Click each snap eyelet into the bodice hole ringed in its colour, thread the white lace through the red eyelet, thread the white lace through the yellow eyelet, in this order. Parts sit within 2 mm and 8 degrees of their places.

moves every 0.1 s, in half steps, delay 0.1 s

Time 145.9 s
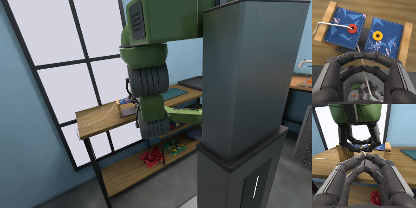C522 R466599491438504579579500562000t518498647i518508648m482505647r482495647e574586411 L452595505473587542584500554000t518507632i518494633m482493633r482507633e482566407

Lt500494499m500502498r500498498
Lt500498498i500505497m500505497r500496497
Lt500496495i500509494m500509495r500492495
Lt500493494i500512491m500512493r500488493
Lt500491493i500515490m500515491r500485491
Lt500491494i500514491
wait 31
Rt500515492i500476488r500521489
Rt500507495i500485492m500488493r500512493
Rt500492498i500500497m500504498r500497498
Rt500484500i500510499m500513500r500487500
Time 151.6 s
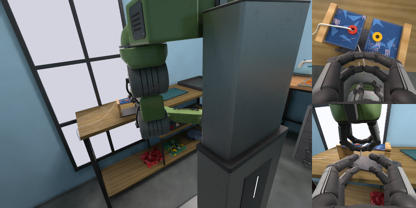C522 R466599491438504579579500562023t518481646i518519646m482519646r482480646e574586411 L452593506473586542584500554000t518506631i518495632m482494632r482507632e482565408

L498446512504500503500
L497442514504500503500
L497442514504500503500
L499440514505500503500
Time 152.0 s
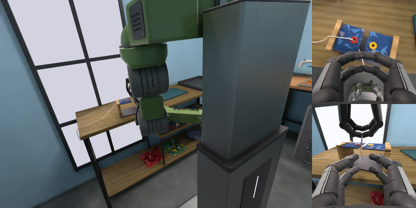C522 R466599491438504579579500562023t518481646i518519646m482519646r482480646e574586411 L451581509471585544584500554000t518506631i518495632m482494632r482507632e482560411

L499442514m500514491
L497442516504500501500
L495448515504500503500
L494458521504500503500
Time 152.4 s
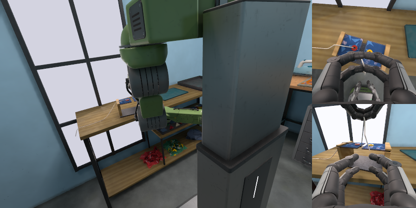C522 R466599491438504579579500562023t518481646i518519646m482519646r482480646e574586411 L450569513470583547584500555000t518506631i518495632m482494632r482507632e481553416

L494470529
L493482531502500500500
L491492531
L491498531
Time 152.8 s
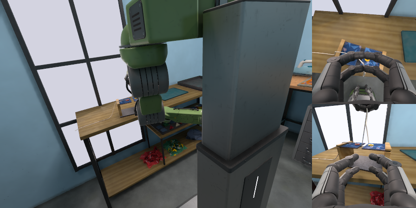C522 R466599491439504579579500562023t518481646i518519646m482519646r482480646e574586411 L448564520469582547584500555000t518506631i518495632m482494632r482507632e480547421

L492500529
L492500529
L492500529
L492500529
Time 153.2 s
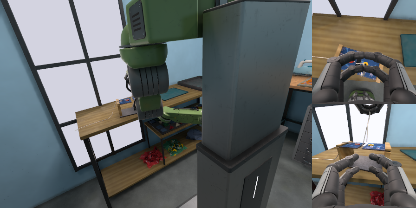C522 R466599491439504579579500562023t518481646i518519646m482519646r482480646e574586411 L446564528469582547584500555000t518506631i518495632m482494632r482507632e478542428

L494500529
L494500527
L493500523
L496498511
